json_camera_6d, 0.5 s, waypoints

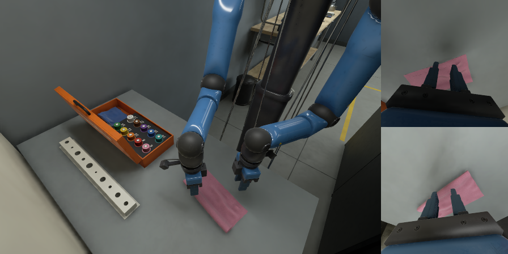R 11 218 666, 5 75 66, -14 -65 75, 32. L 187 208 686, -4 76 65, 14 65 -75, 30. Base. Camera 701, 4 -73 -69
{"right": {"position": [0.011, 0.218, 0.666], "rotation": [-0.989, 0.127, -0.072, -0.138, -0.650, 0.748], "gripper": 0.032}, "left": {"position": [0.187, 0.208, 0.686], "rotation": [0.989, -0.060, 0.136, 0.143, 0.646, -0.750], "gripper": 0.030}, "base": [0.000, 0.000, 0.000]}

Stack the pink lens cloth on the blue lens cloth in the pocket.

{"right": {"position": [0.044, 0.259, 0.672], "rotation": [-0.820, 0.435, -0.371, -0.571, -0.574, 0.588], "gripper": 0.032}, "left": {"position": [0.148, 0.217, 0.722], "rotation": [0.822, -0.360, 0.441, 0.567, 0.576, -0.588], "gripper": 0.030}, "base": [0.000, 0.000, 0.000]}
